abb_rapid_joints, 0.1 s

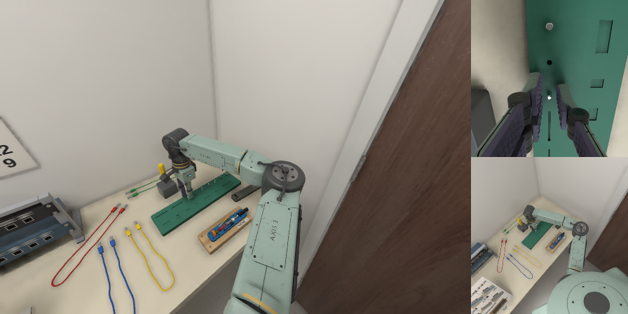R joints 45 95 -87 91 -85 93 -70, 777 8 42, 0 0 -100, -90 -44 0, 15. Torso joints 619. Base. Camera 240 -27 567, 79 -25 -57, -30 -95 0
MoveAbsJ [45.0,94.7,-87.3,91.3,-85.2,92.5,-69.7], vmax, fine, tool0;
g_MoveTo 14.8;
Set_torso [619.0];
Set_base [0.0,0.0,0.0];

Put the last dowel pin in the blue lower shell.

MoveAbsJ [45.0,94.5,-87.5,91.4,-85.5,92.3,-69.6], vmax, fine, tool0;
g_MoveTo 0.0;
